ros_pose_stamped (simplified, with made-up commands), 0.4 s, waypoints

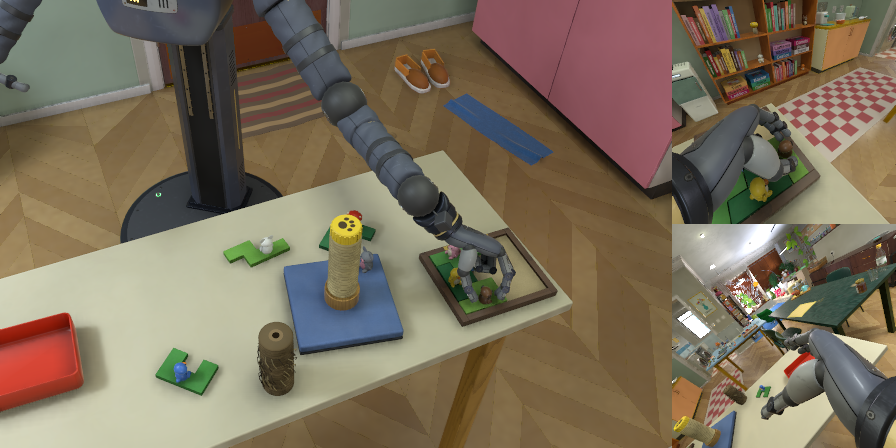R 565 -79 331, 31 90 -30, 95 -30 9, 96, tips 15 -12 123, 21 106 124, 4 106 125, -13 107 122, -28 104 102. L 534 779 43, 49 27 -83, 34 -93 -10, 33, tips 16 -23 124, 23 -70 125, 6 -71 125, -10 -41 60, -22 -40 55. Base. Camera 1342 635 1022, -68 -12 -73, -21 98 4
right_pose: {position: {x: 0.5651, y: -0.0792, z: 0.3308}, orientation: {x: -0.634, y: -0.500, z: -0.495, w: 0.320}}
right_gripper: {position: 0.0960}
right_thumb: {thumb_x: 0.0149, thumb_y: -0.0120, thumb_z: 0.1231}
right_index: {index_x: 0.0211, index_y: 0.1056, index_z: 0.1242}
right_middle: {middle_x: 0.0039, middle_y: 0.1063, middle_z: 0.1253}
right_ring: {ring_x: -0.0126, ring_y: 0.1067, ring_z: 0.1216}
right_little: {little_x: -0.0282, little_y: 0.1044, little_z: 0.1022}
left_pose: {position: {x: 0.5336, y: 0.7791, z: 0.0430}, orientation: {x: -0.944, y: -0.153, z: -0.275, w: 0.096}}
left_gripper: {position: 0.0328}
left_thumb: {thumb_x: 0.0156, thumb_y: -0.0229, thumb_z: 0.1239}
left_index: {index_x: 0.0234, index_y: -0.0704, index_z: 0.1253}
left_middle: {middle_x: 0.0063, middle_y: -0.0709, middle_z: 0.1253}
left_ring: {ring_x: -0.0098, ring_y: -0.0411, ring_z: 0.0605}
left_little: {little_x: -0.0220, little_y: -0.0398, little_z: 0.0547}
base: {forward: 0.0000, left: 0.0000, turn_left: 0.000}

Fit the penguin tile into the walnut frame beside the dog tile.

right_pose: {position: {x: 0.5650, y: -0.0791, z: 0.3308}, orientation: {x: -0.634, y: -0.500, z: -0.495, w: 0.320}}
left_pose: {position: {x: 0.5241, y: 0.7522, z: 0.1003}, orientation: {x: -0.946, y: -0.139, z: -0.276, w: 0.092}}
left_gripper: {position: 0.0400}
left_thumb: {thumb_x: 0.0146, thumb_y: -0.0190, thumb_z: 0.1239}
left_index: {index_x: 0.0234, index_y: -0.0740, index_z: 0.1249}
left_middle: {middle_x: 0.0063, middle_y: -0.0738, middle_z: 0.1253}
left_ring: {ring_x: -0.0097, ring_y: -0.0401, ring_z: 0.0662}
left_little: {little_x: -0.0216, little_y: -0.0396, little_z: 0.0593}
